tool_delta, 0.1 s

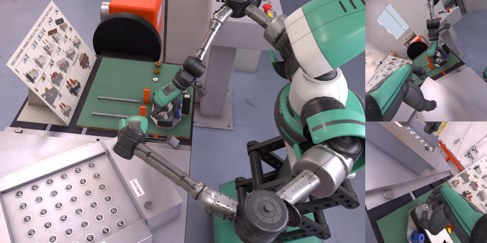R -1 892 855, -2 100 0, -90 -2 -44, 8, tips 18 30 107, 18 62 108, 7 44 67, -10 42 60, -21 41 54. L -67 772 637, -1 98 21, 2 21 -98, 67, tips 15 -6 125, 24 -88 126, 6 -88 125, -10 -40 66, -21 -39 59. Base. Camera 951, 5 73 68, 100 -7 0

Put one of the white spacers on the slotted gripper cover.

R500500493500500500504t500497500i500503499m500500500r500500500l500500500 L500500500500500500501t500500500i500500500m500500500r500500500l500500499 B500500500
